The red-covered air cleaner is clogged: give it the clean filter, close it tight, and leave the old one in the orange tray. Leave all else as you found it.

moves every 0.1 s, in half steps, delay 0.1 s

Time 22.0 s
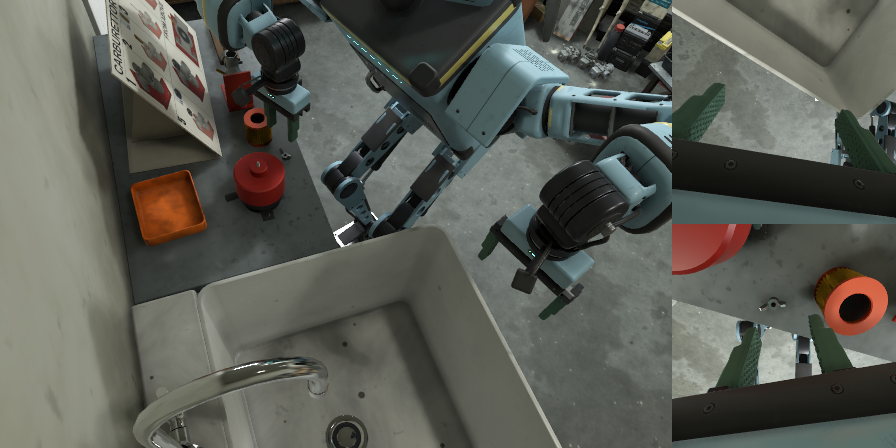C558 R483701431500600500422500562049e434643491 L577671330500600500438500578110e642627371

R467448582502484500500e484486593
R472460566502486500500e491490577
R481474547502490500500e495498552
R490486525
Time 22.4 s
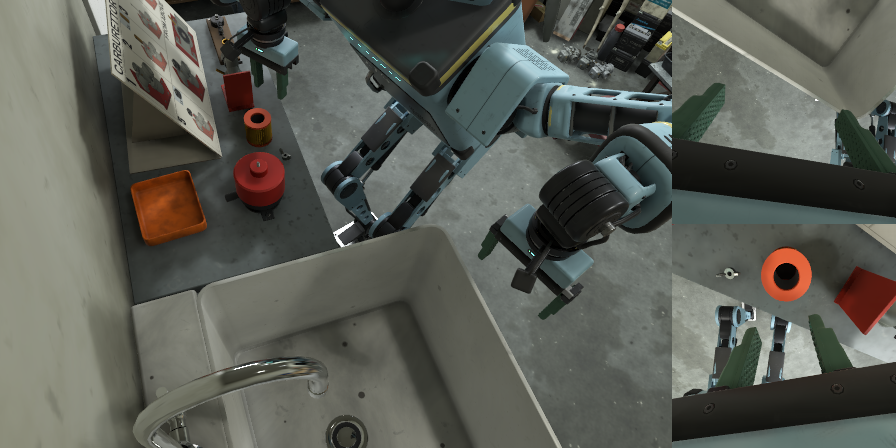C558 R476689448500600500415500552049e430640512 L577671330500600500438500578110e642627371

hold
R500500498500500500500
hold
hold
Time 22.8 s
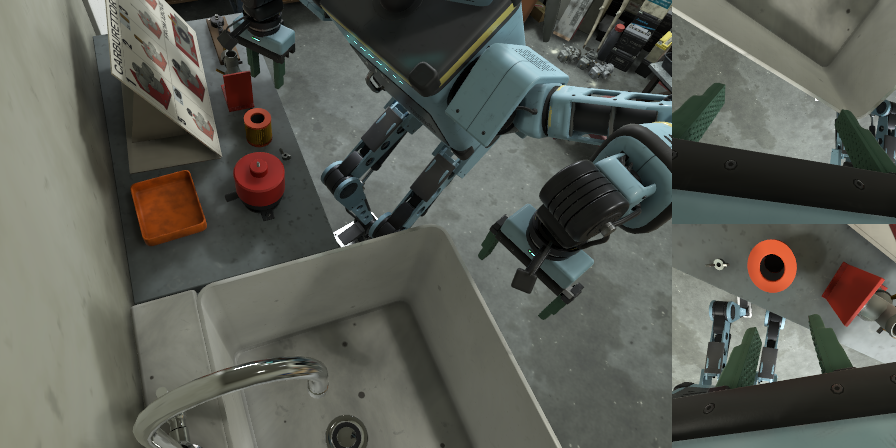C558 R475688450500600500414500551049e430640513 L577671330500600500438500578110e642627371

L500502500
L500504500502498502500
L498508498502498504500
L496512496504496506500e505522488
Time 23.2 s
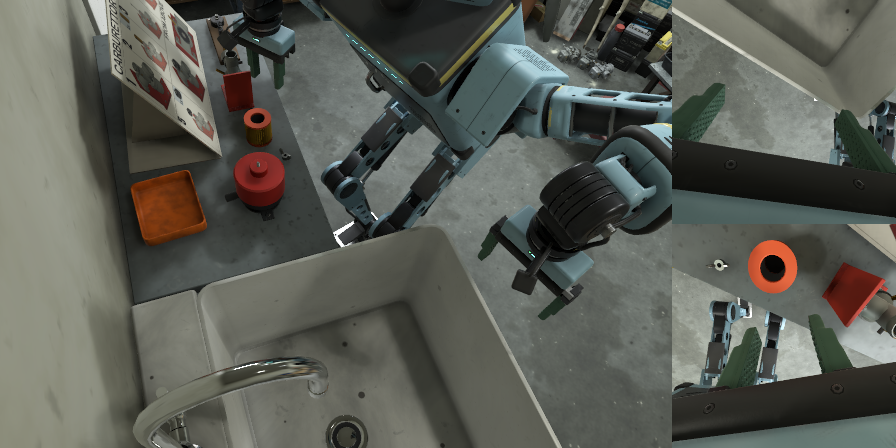C558 R475688450500600500414500551049e430640513 L577672330498600500437499578110e642628370

L496518496507496508500e509534483
L494524496507494510500e507538482
L490526497507494510500e507544480
L482530497509494511500e504550476
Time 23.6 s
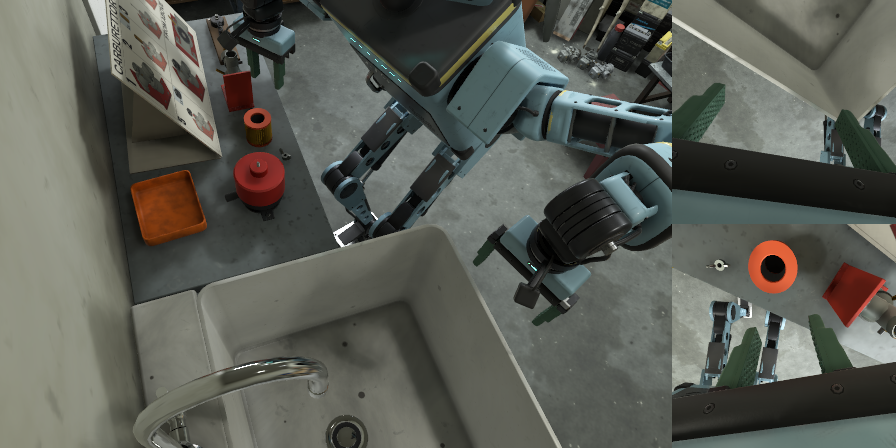C558 R475688450500600500414500551049e430640513 L575676329492600505434491575110e644636366

L478534497511494511500e500554472
L472536500513494511500e494558468
L462538501513496513500e488564465
L452538505515498513500e483572463
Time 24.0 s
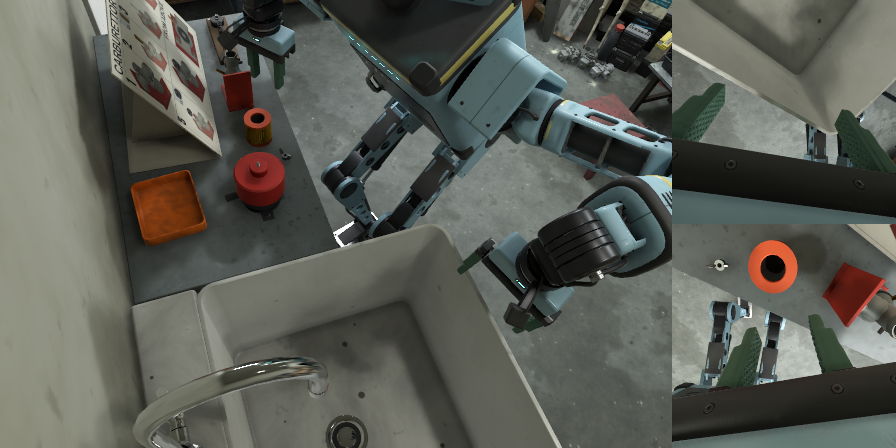C558 R475688450500600500414500551049e430640513 L569684329482598514433478571110e643649360

L444536508515498513500e473572460
L437534510515500511500e465566460
L425532517515502511500
L417528524515504509500e443564456
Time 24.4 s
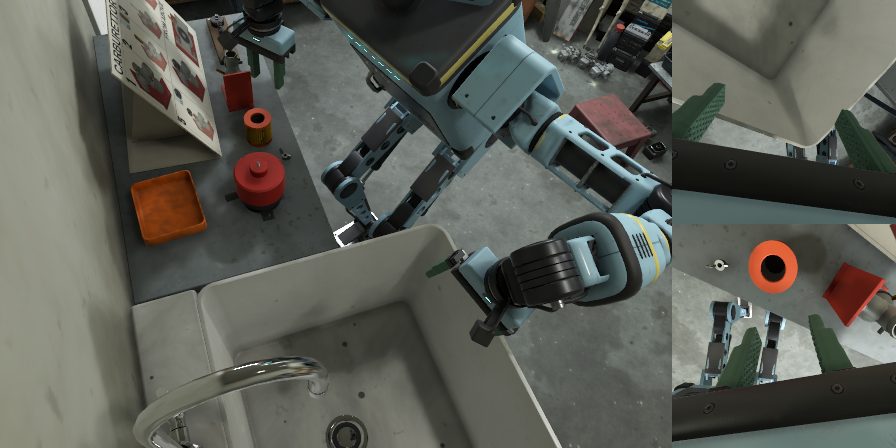C558 R475688450500600500414500551049e430640513 L558691331475594523435466567110e638660353

L410520528513506507500e433558456
L404514534510508505500e423544459
L399508543508510503500e413538462
L397500551506512502500e403528464
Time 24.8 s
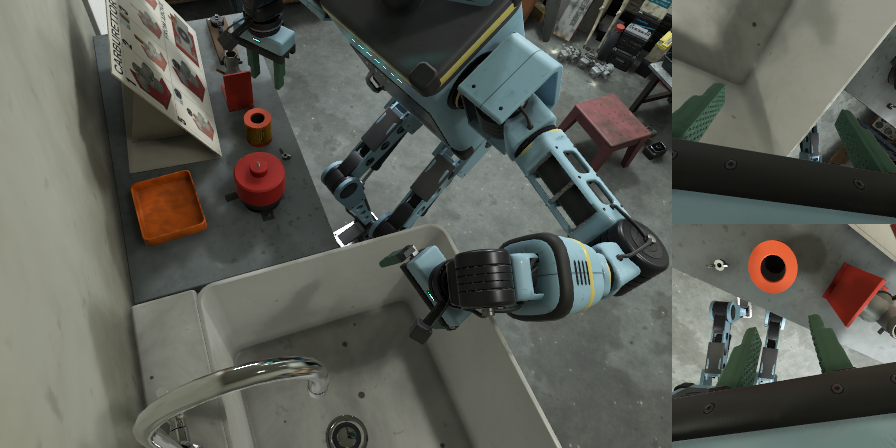C558 R475688450500600500414500551049e430640513 L535695339472590534440456567110e619674342

L398494557502512502500e400518471
L398488561498514500500e398510477
L402484567496514498500e391494481
L407480572494514496500e391486489
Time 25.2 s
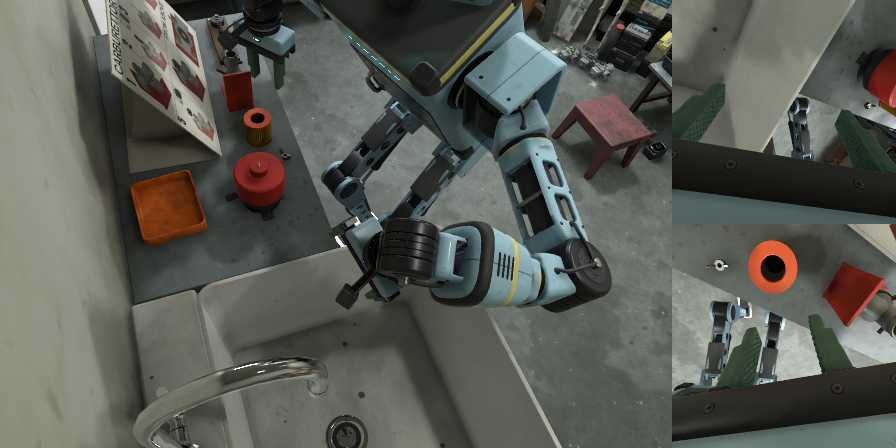C558 R475688450500600500414500551049e430640513 L513693352477590536447457573110e596676336

L415476576492516497500e392480497
L423476577490516497500e400466503
L431480577488514495500e404460508
L437480574485514493500e405458516
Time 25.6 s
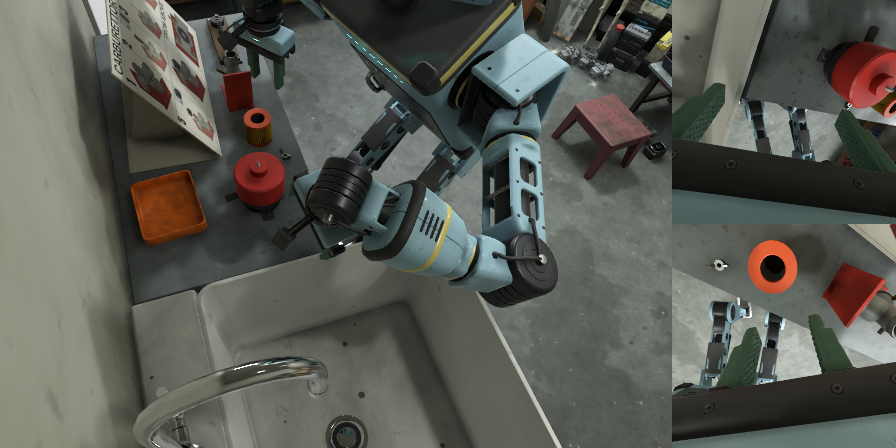C558 R475688450500600500414500551049e430640513 L496688369484594531455465582110e573669337

L445482572484514493500e413458522
L453486569484512493500e418458528
L460490565484510493500e426456531
L466492558484510493500e436454532
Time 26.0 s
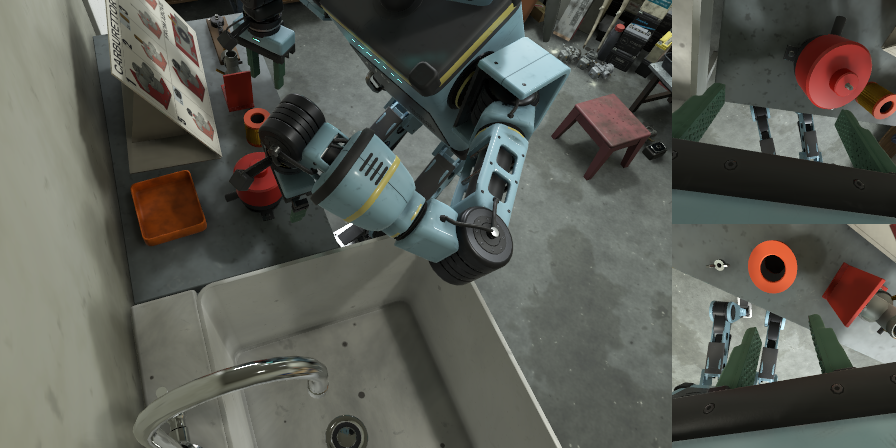C558 R475688450500600500414500551049e430640513 L485685384492598521461478589110e555660343

L471494552484508495500e444458532
L477498548484508495500e450464533
L481498541486506495500e460464531
L482496533486504497500e464466530
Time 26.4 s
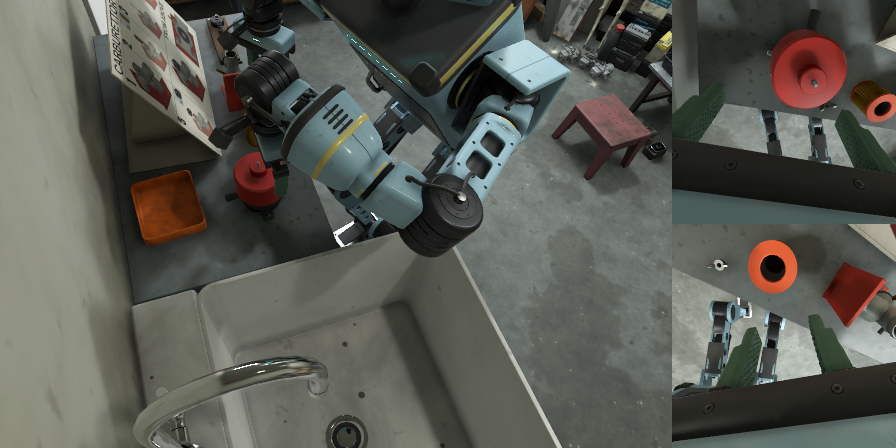C558 R475688450500600500414500551049e430640513 L480684394498600509465491593110e544651350

L486498527488504497500e472472526
L491500523490504497500e477480522
L493500516494502498500e483484517
L495500510496502498500
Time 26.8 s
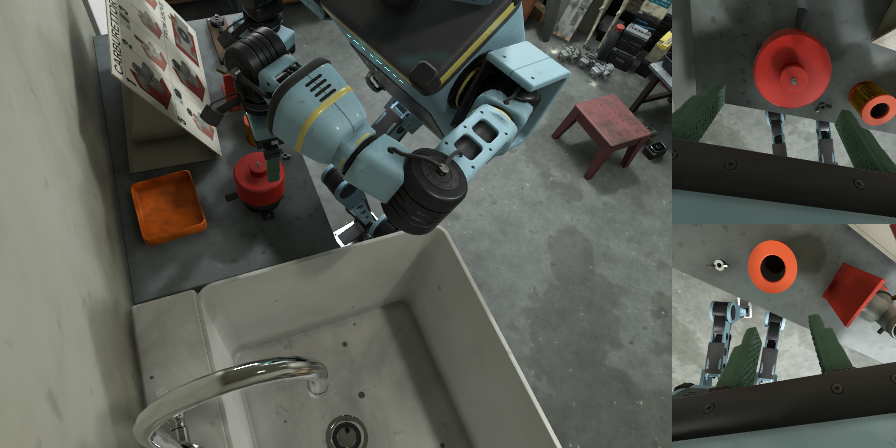C558 R475688450500600500414500551049e430640513 L477684399500600501468499595110e539646355

hold
L500500502498500500500
hold
hold
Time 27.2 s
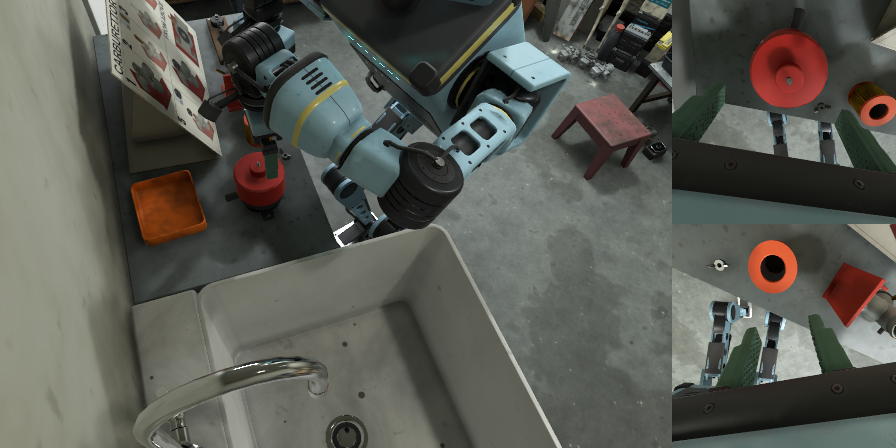C558 R475688450500600500414500551049e430640513 L477684400500600500468500595110e538646355

L492516499500500500460
L486534497500500500460
L486546499502500500460
L488550499502500500464
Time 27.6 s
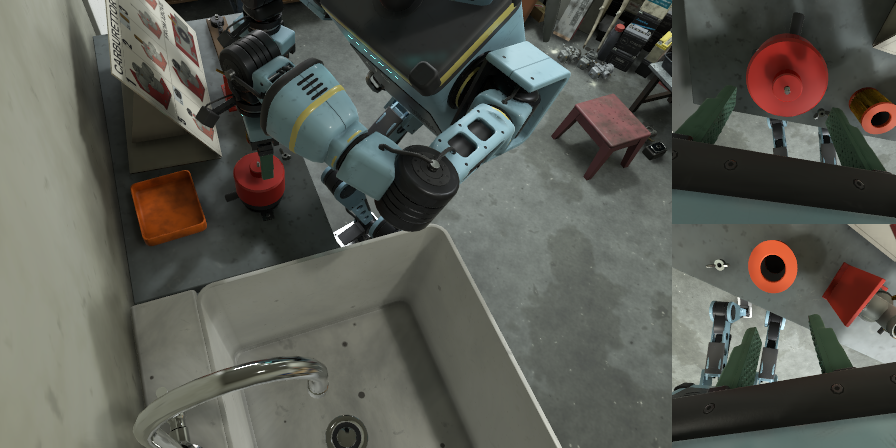C558 R475688450500600500414500551049e430640513 L475690400500600500468500595075e537649355

L492546499
L496536500
L500520500
L502508500
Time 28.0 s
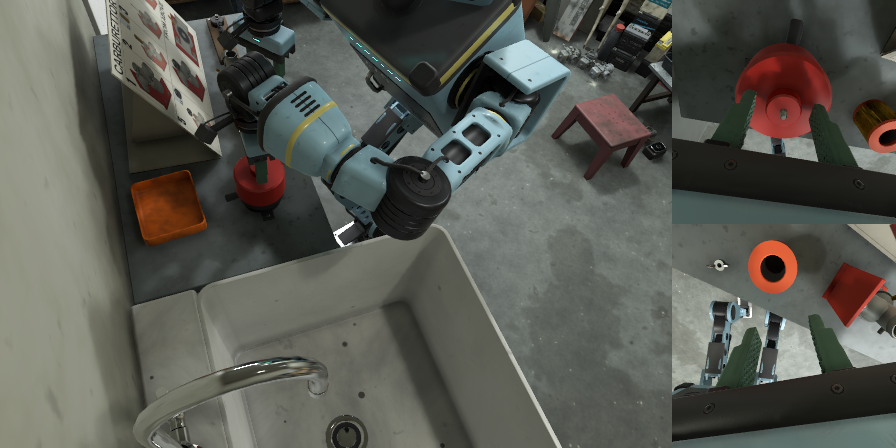C558 R475688450500600500414500551049e430640513 L474697399500600500468500595054e536653355

L500502500
hold
L500500500500500500460
L500500500500500500460
L500500500500500500460
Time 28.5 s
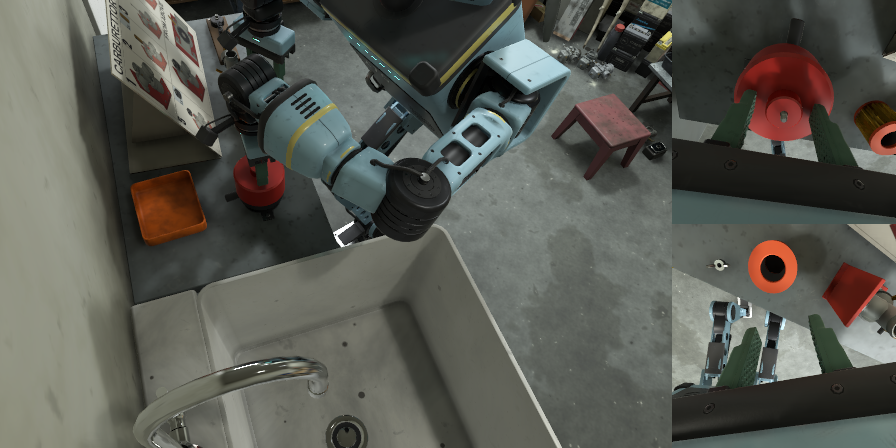C558 R475688450500600500414500551049e430640513 L474698399500600500468500595044e536654355

L500500500500500500463
hold
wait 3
L500482500
L500462500
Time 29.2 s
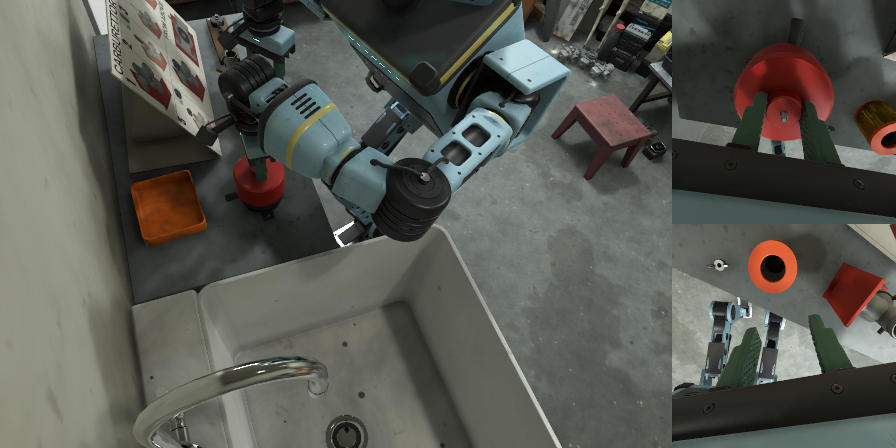C558 R475688450500600500414500551049e430640513 L474698399500600500468500595033e536653355

L500444500e499464510
R500500498500500500532 L500434500
R501500484500498500500 L502416498e507444514
R499500462500496500500 L505408490e517432513
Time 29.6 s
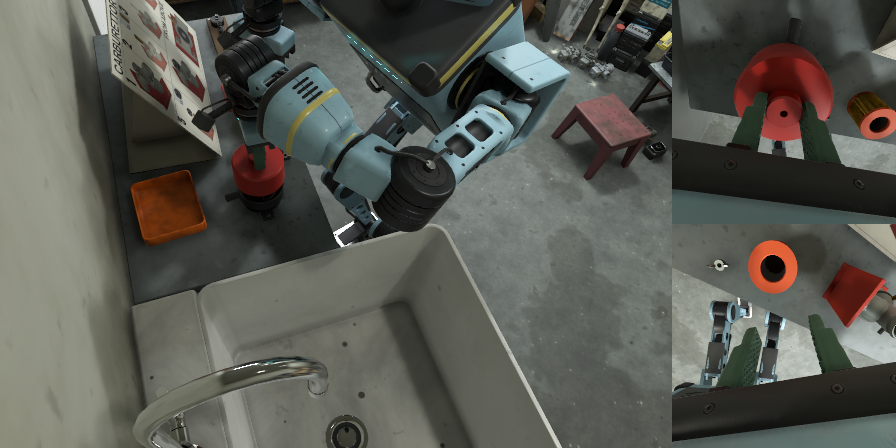C558 R475688450500600500414500551057e430640511 L474685399500600501468500595033e537644357

R500502436500494500500 L522430462e534452494
R500502416500492500500 L539462431e554482468
R500502406500492500500 L548486413500500500500
R500502404500492500500 L552496408
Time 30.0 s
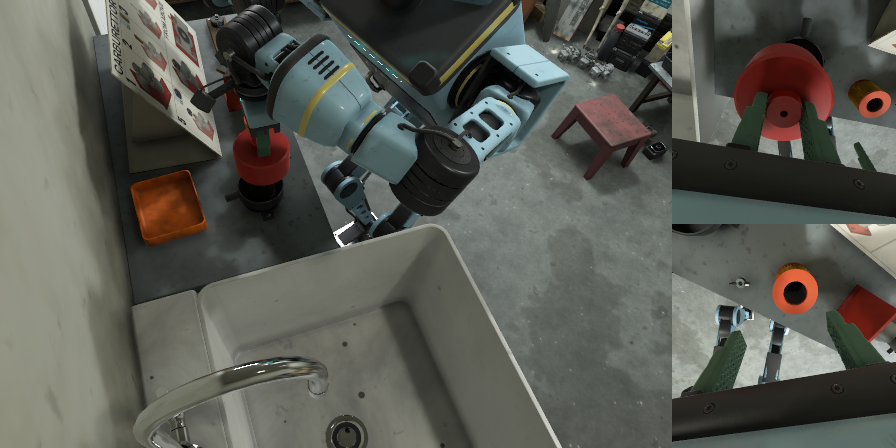C558 R475688435500600500412500547081e433640497 L480672389500600500468500595033e547638352

R500502406498490500500 L550502410e576502461
R500502404498490500500 L550502410e580496467
R500502406498492502500 L550502412500500500500e572504471
R500502412500492502500 L548502415e564514474
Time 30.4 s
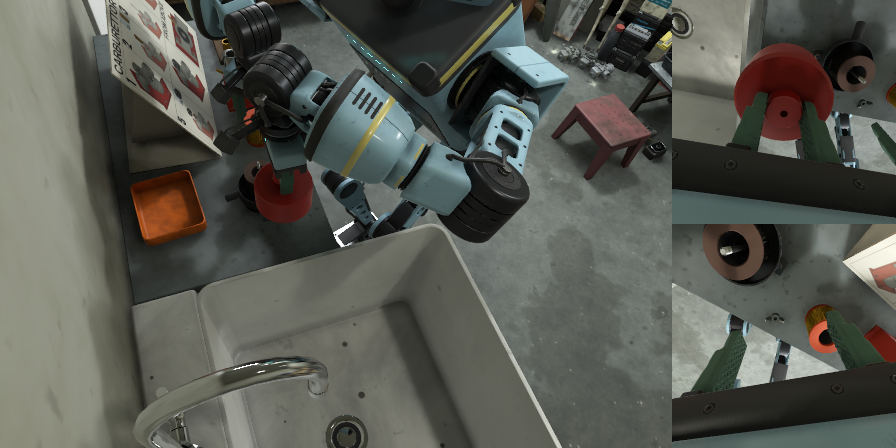C558 R475688414500600500409500541081e439641480 L490672370500600500468500595033e563639345

R499502432500494500500 L537502431e551514481
R499500454498496500500 L525500454e531506490
R497500478 L513500479
R497500492 L504498494
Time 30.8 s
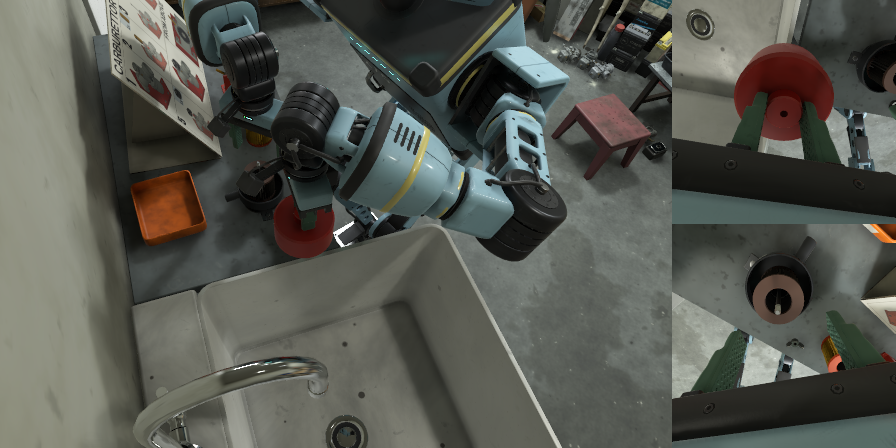C558 R475689401500600500407500537081e444642471 L498673357500600500468500595033e570641342

hold
R500500500
R500502500500500500497 L500500500
R500516496
R497536492
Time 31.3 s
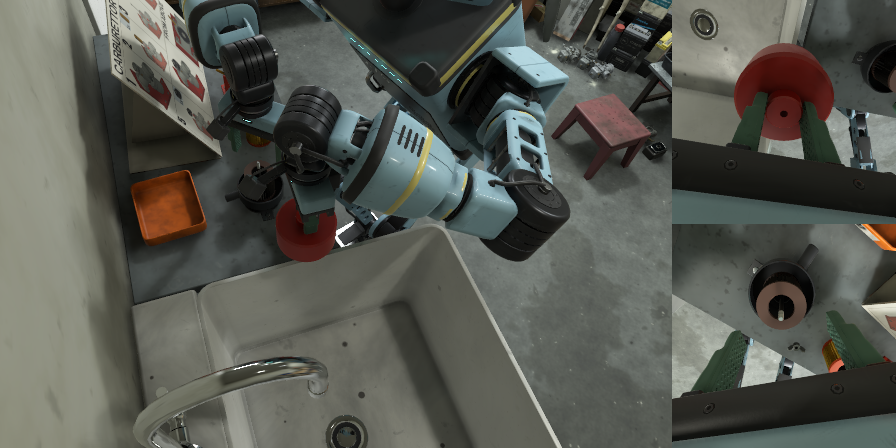C558 R475689401500600500407500537081e444643471 L498673356500600500468500595033e571641342

R497556490
R497564492
R498556496e496522496
R500542500
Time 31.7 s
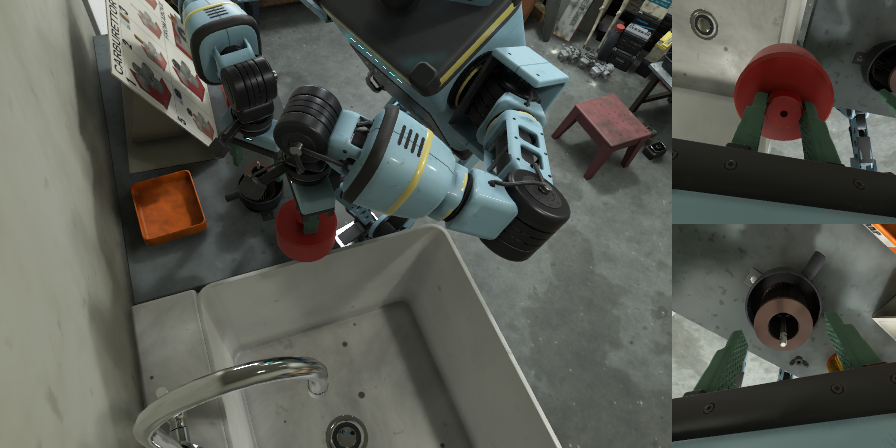C558 R475701399500600500407500537078e443649470 L498673356500600500468500595033e571641342

R500524502
R500510500
hold
R500500500500500500475
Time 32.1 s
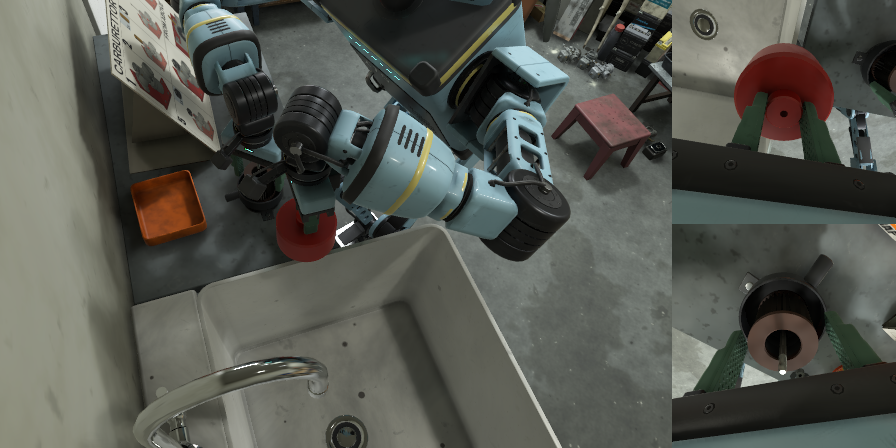C558 R475705399500600500407500537078e443650470 L498673356500600500468500595033e571641342

hold
hold
hold
hold
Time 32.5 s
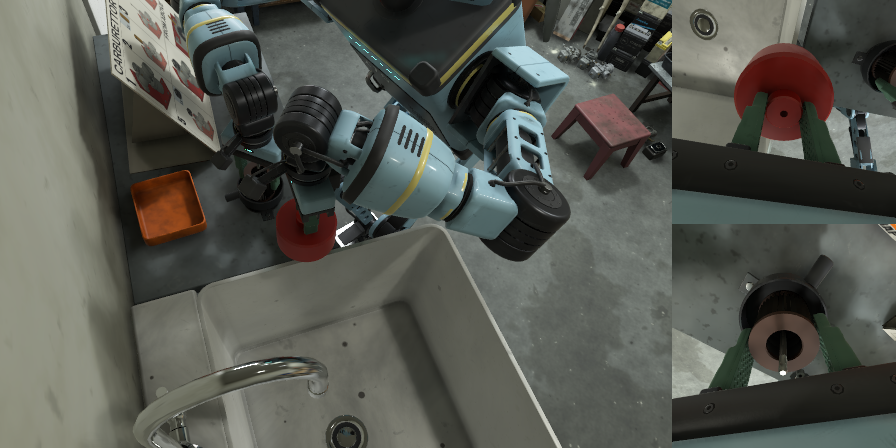C558 R475705399500600500407500537057e443650470 L498673356500600500468500595033e571641342

R500500500500500500494
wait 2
R500482500
R500460500
R500434500
R500416500
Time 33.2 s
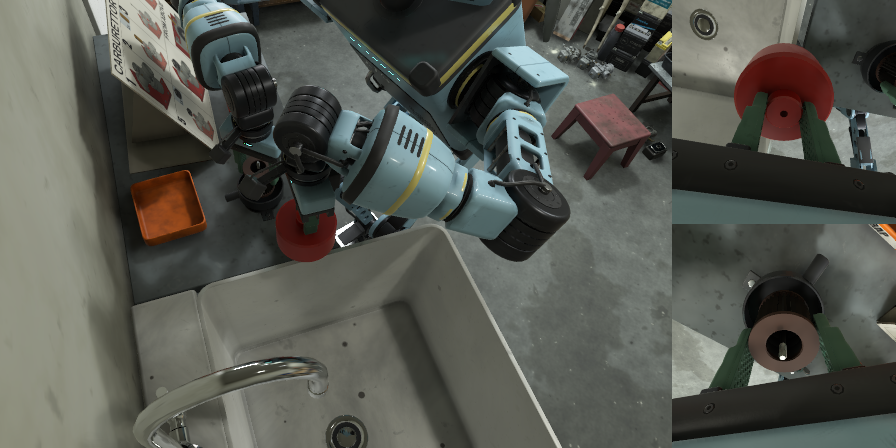C558 R475700399500600500407500537057e443648470 L498673356500600500468500595033e571641342

R500400500
R494400498
R463424492500504500500
R429456485500510500500e506480504
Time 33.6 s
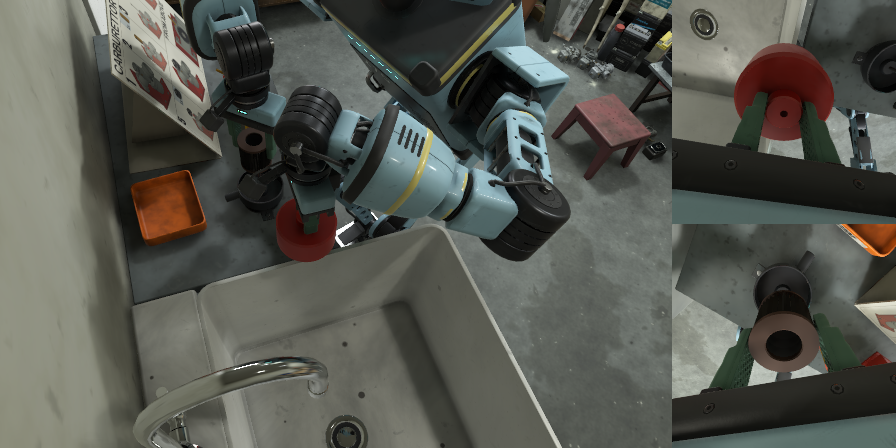C558 R472678398500600500407500538057e446638470 L498673356500600500468500595033e571641342

R404486480500514500500
R396502479500516500500
R394512477500516502500
R394518477500516502500
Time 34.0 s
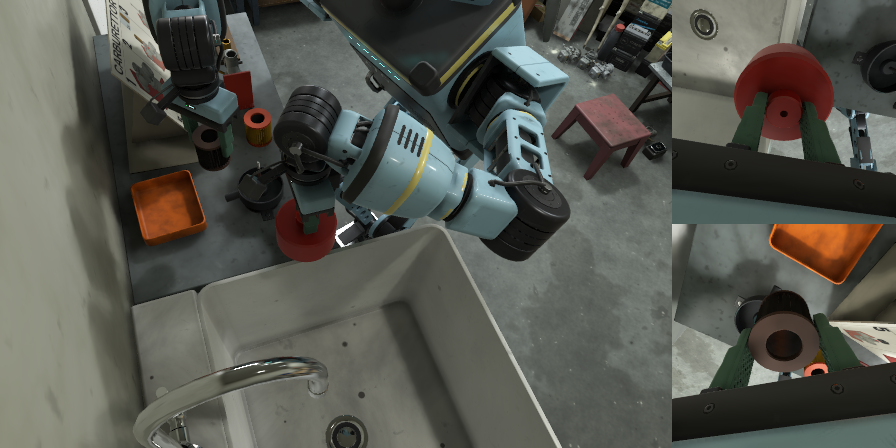C558 R450677394501600500412500548057e447639469 L498673356500600500468500595033e571641342

R402534478500516502500
R415556482500514502500
R437580486498508502500
R461590491
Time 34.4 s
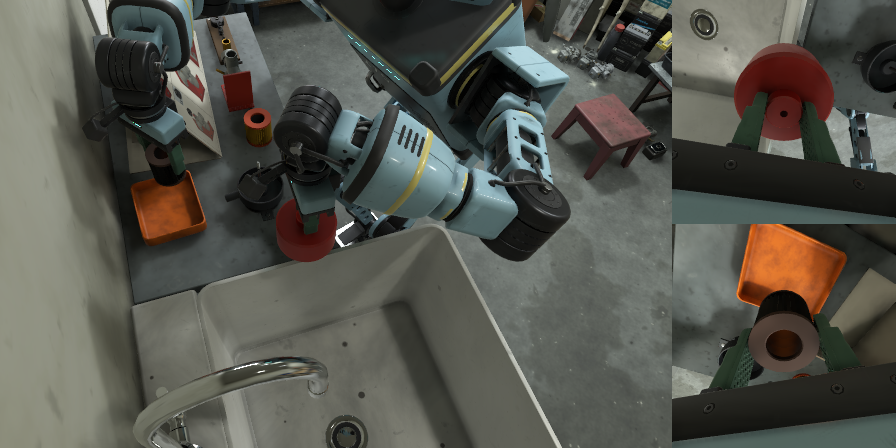C558 R433688390500600500417500556057e448647464 L498673356500600500468500595033e571641342

R482580497
R494556498500500500500
R500528500
R502510500
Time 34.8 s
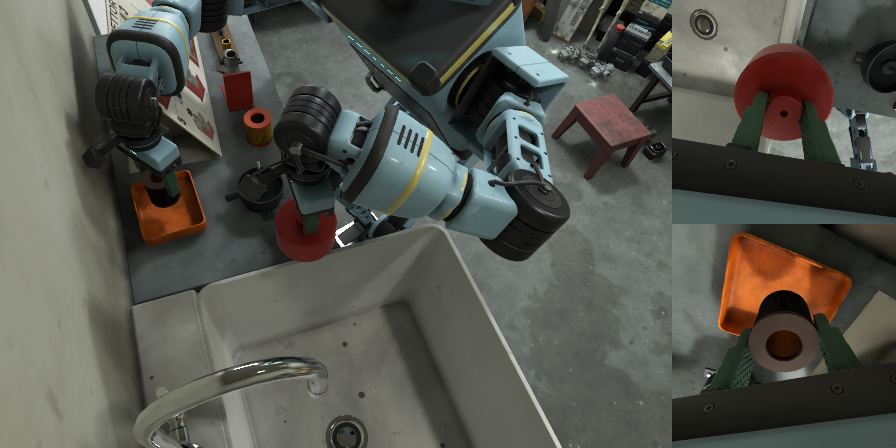C558 R430700389500600500417500556057e446653465 L498673356500600500468500595033e571641342

hold
R500500500
R500502500
R502512500
R502526502
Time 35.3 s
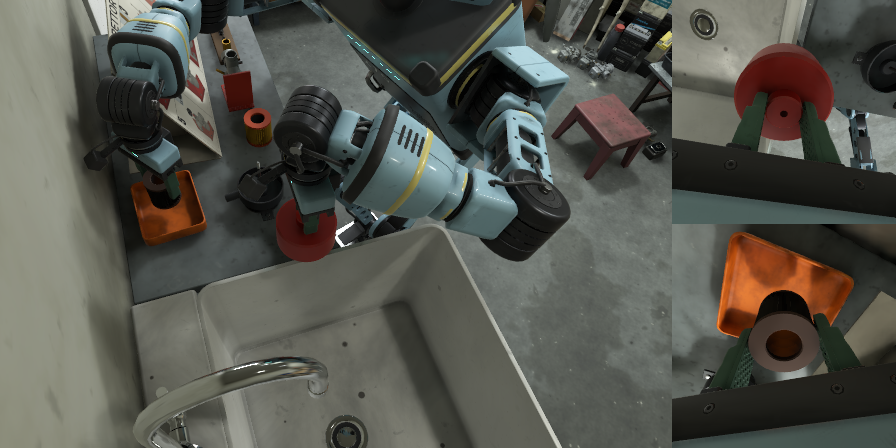C558 R430701389500600500417500556057e445654465 L498673356500600500468500595033e571641342

R502536502
R502536502
R502528500
R502520500
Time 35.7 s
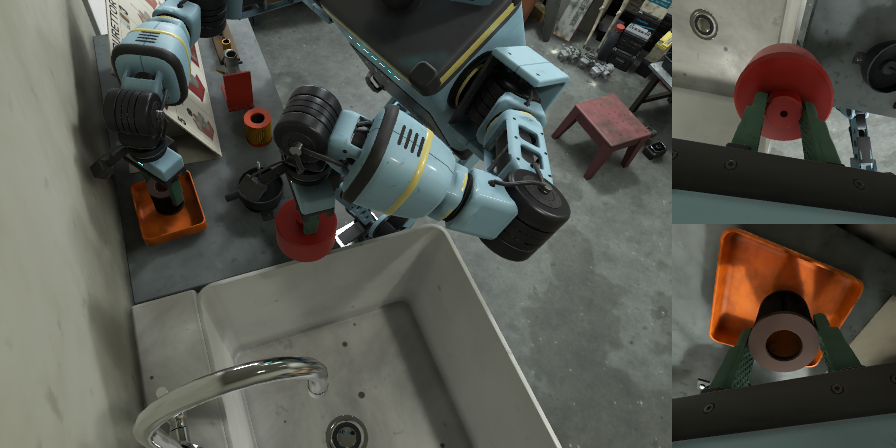C558 R431708390500600500417500556057e444657466 L498673356500600500468500595033e571641342

R502512500
R500506500500500500523
hold
hold
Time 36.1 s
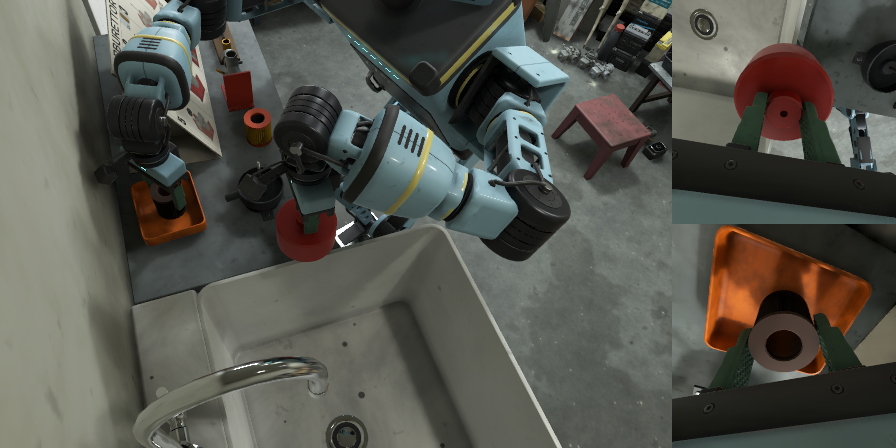C558 R431711390500600500417500556071e444658466 L498673356500600500468500595033e571641342

hold
hold
hold
R500480500
R500454500
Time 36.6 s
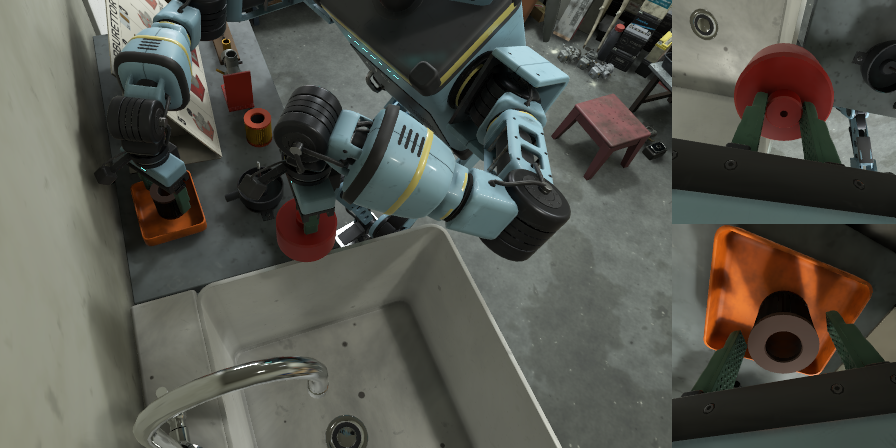C558 R431710390500600500417500556080e444658466 L498673356500600500468500595033e571641342

R502426502
R506410506
R521408521500502500500e499442520
R539420538500504500500e485446541
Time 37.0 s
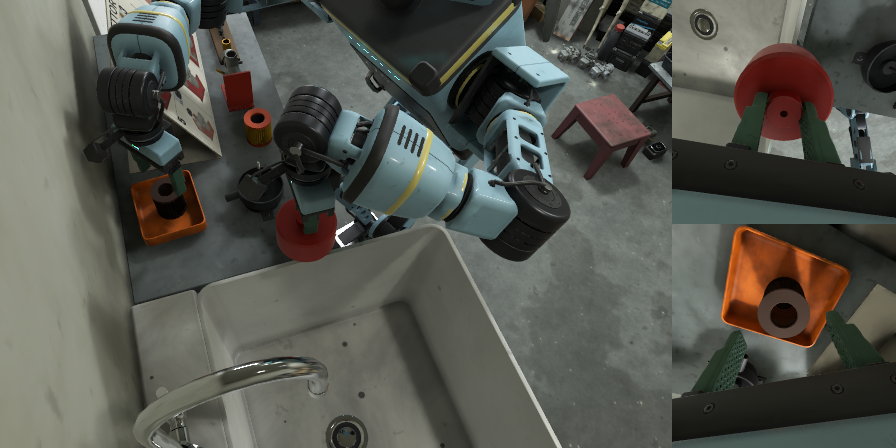C558 R433692391500600500417500556080e445648467 L498673356500600500468500595033e571641342

R554442557500504500500
R565464568500504500500
R567486576502506500500
R565502580502506498500
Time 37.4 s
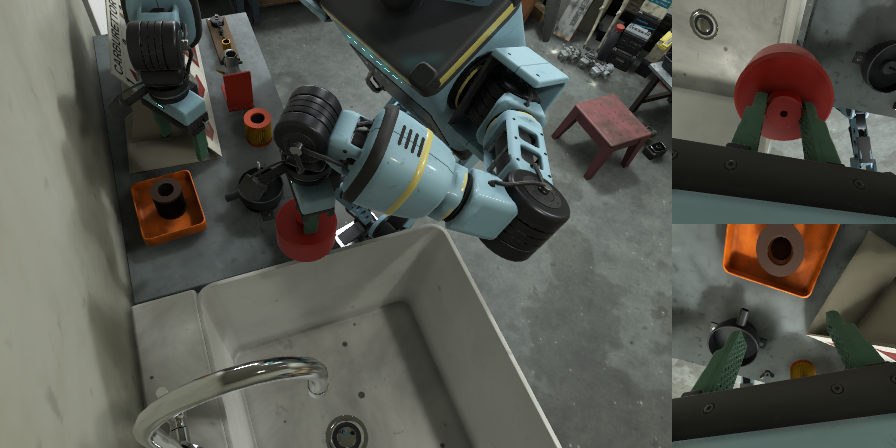C558 R445683405499600500419499559080e438641481 L498673356500600500468500595033e570641342

R564516582500506498500
R560524584500506498500e474500566
R560528584502506498500e480498561
R560530584502506498500
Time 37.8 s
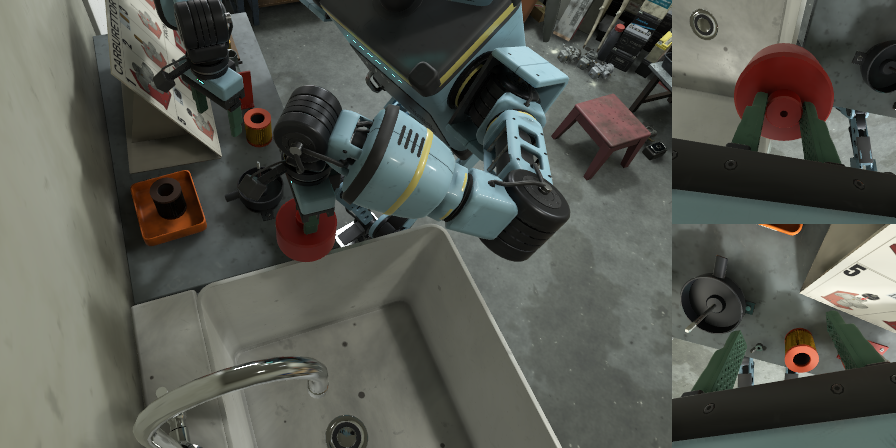C558 R457687420500600499422500562080e434641492 L498673356500600500468500595033e571641342

R560532582502506500500
R555530576
R544522561500504498500
R531516544
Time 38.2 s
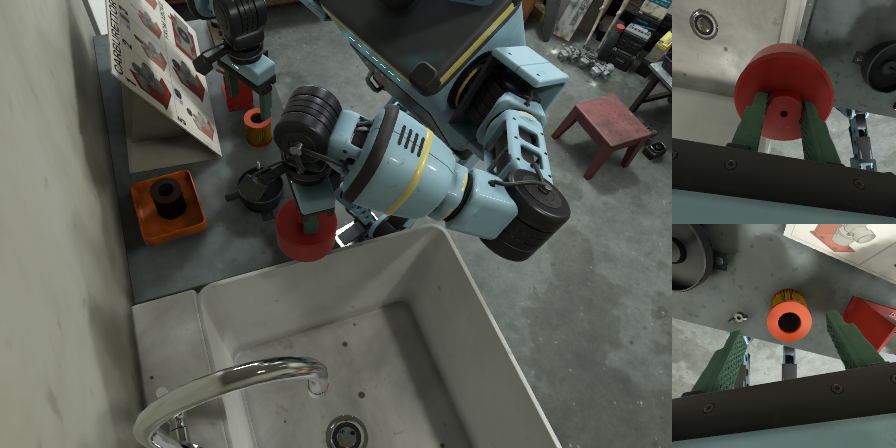C558 R469693438499600499424500565080e430643505 L498673356500600500468500595033e571641342

R516510523e499498514
R507504508
hold
R500500500
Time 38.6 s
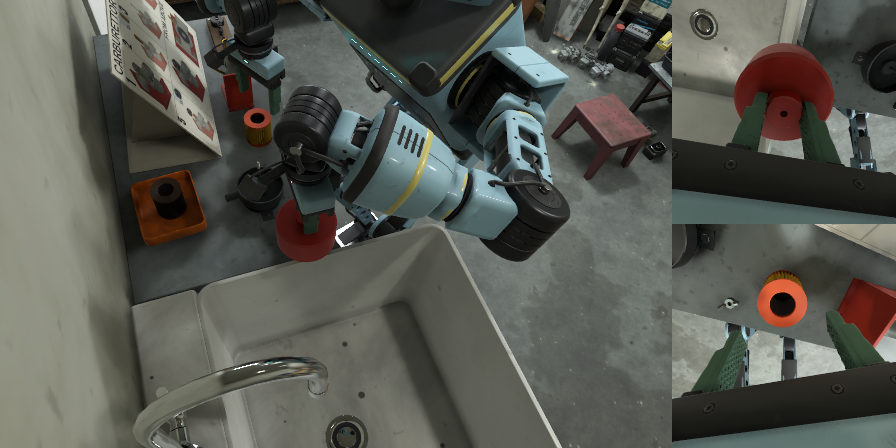C558 R472694441500600500425500566080e430642507 L498673356500600500468500595033e571641342

R498504498502500500497
R496518494
R491538493
R491556493
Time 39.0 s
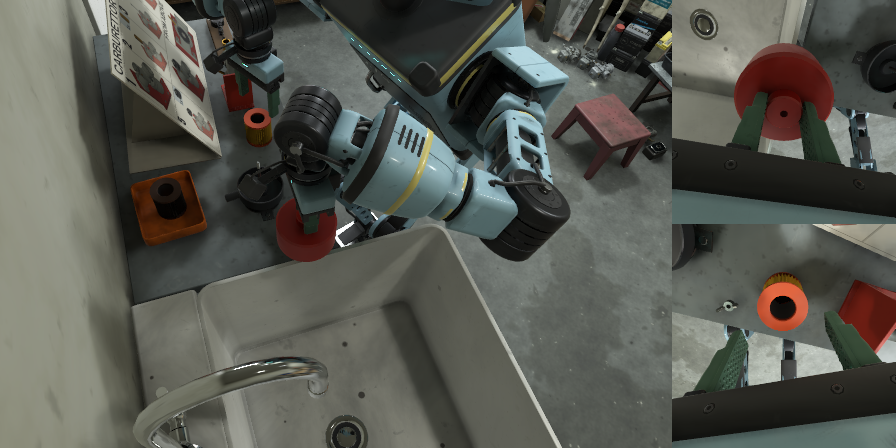C558 R471698440500600501425500566077e429645506 L498673356500600500468500595033e571641342

R494564494
R498558498
R500544500e496518498
R500524500e498508500
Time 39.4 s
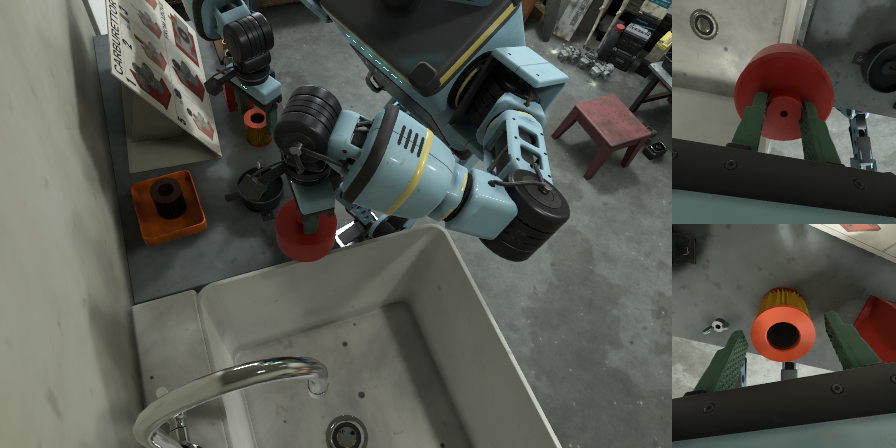C558 R470710440500600501425500566077e428651505 L498673356500600500468500595033e570641342

R500510500e500500500
hold
R500500500498500500476
hold
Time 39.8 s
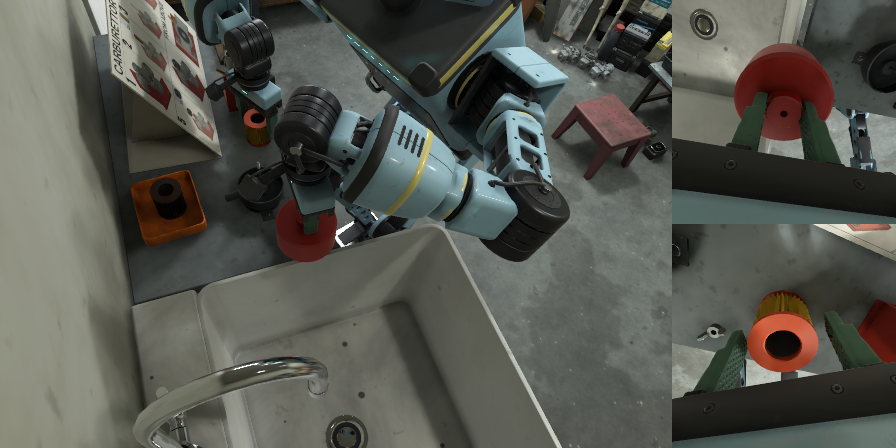C558 R470712440500600500424500566069e428651505 L498673356500600500468500595033e570641342

hold
hold
hold
R500498500500500500494
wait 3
R502480496
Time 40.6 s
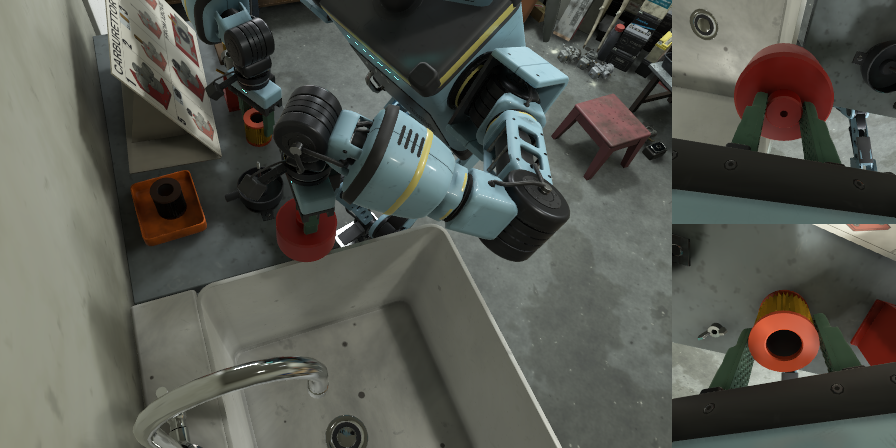C558 R470711440500600500425500566057e428651505 L498673356500600500468500595033e570641342

R502454494
R501426490
R501406486
R502398476e519448483
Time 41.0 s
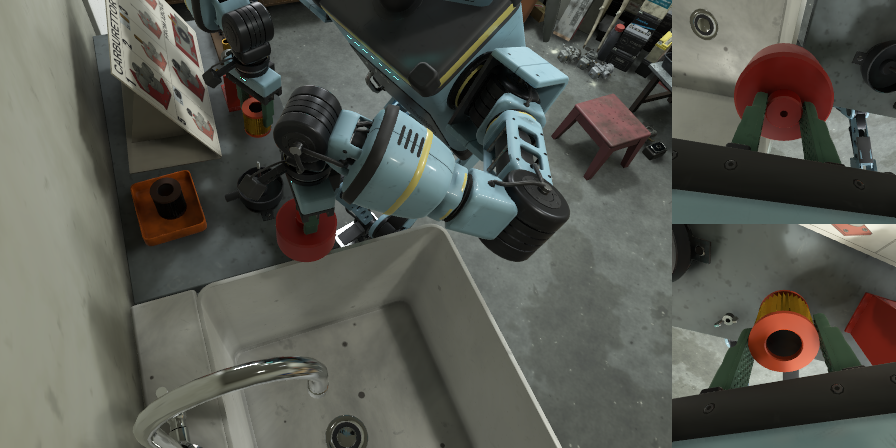C558 R470697438500600500425500566057e430644504 L498673356500600500468500595033e570641342

R504402466e524444472
R506416445502492500500
R509436425500480500500
R510460409500472500500
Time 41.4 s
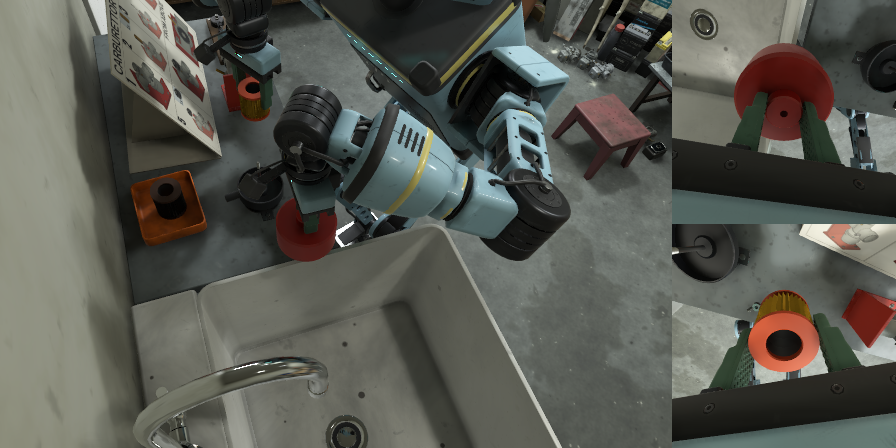C558 R471679427500600500420500560057e435635494 L498673356500600500468500595033e571641342

R511480399500470500500
R511494395498470500500e544500409
R511504399498472500500
R509528425498480502500
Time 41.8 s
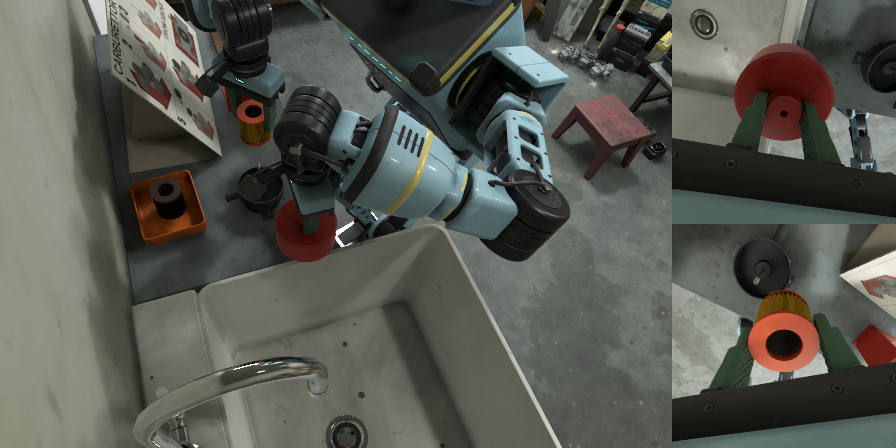C558 R474676405501600501409500542057e444635475 L498673356500600500468500595033e570641342

R505552456498488502500
R499556480
R500548494
R500528500
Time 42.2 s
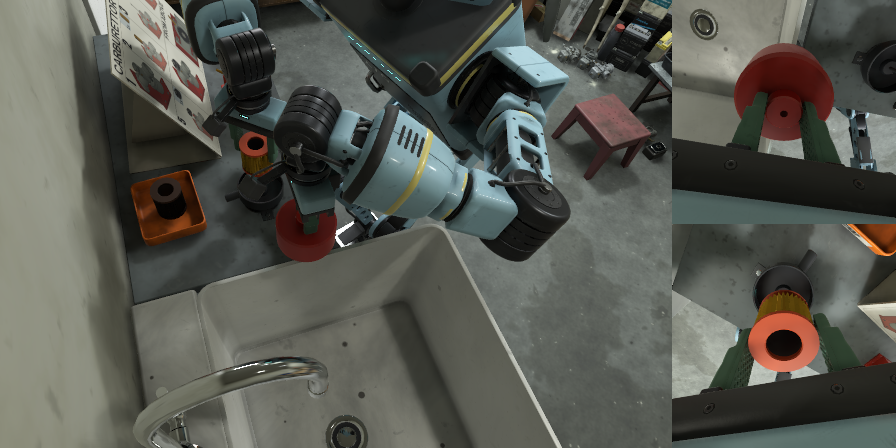C558 R475687399500600500407500537057e445641470 L498673356500600500468500595033e571641342

hold
hold
hold
R500522502
R500544502
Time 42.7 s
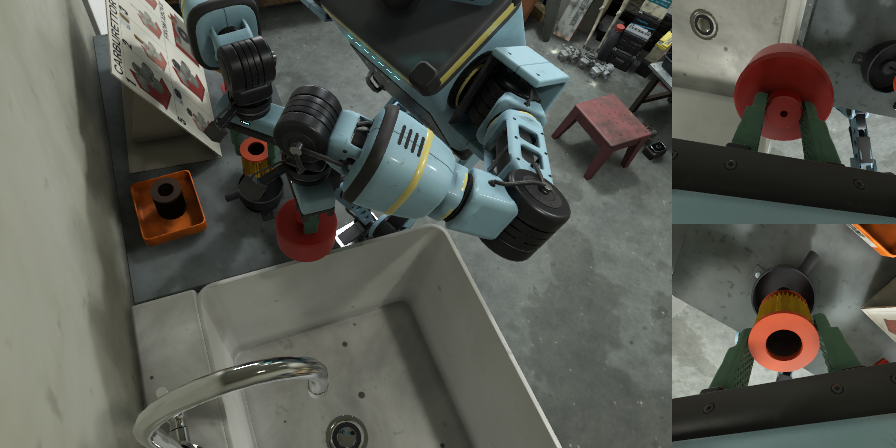C558 R475688399500600500407500537057e445643470 L498673356500600500468500595033e571641342

R500560502
R502562502e492524501
R502550500
R500532500
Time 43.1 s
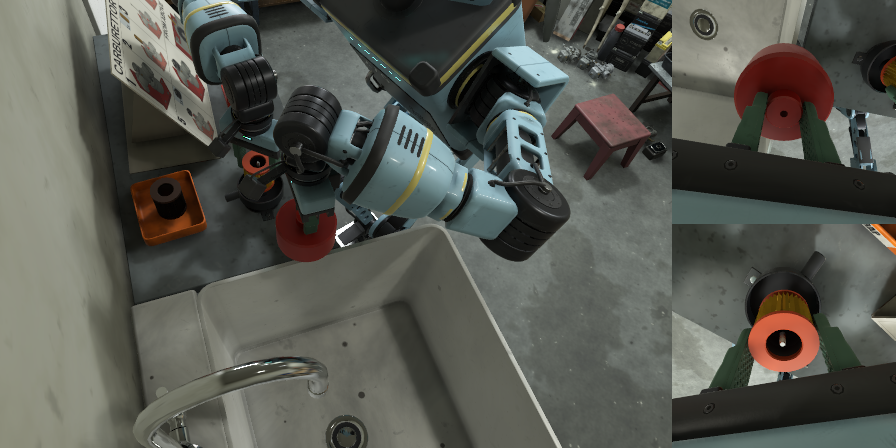C558 R475701399500600500407500537057e443648470 L498673356500600500468500595033e570641342

R500524500
R500522500
R500514502
hold
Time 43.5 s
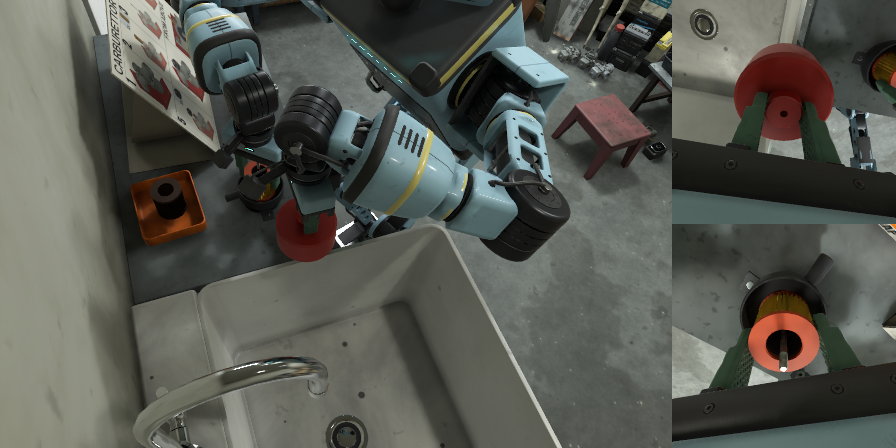C558 R475706399500600500407500537057e442650470 L498673356500600500468500595033e571641342

hold
R500500500500500500500
hold
hold
hold
R500500500500500500519
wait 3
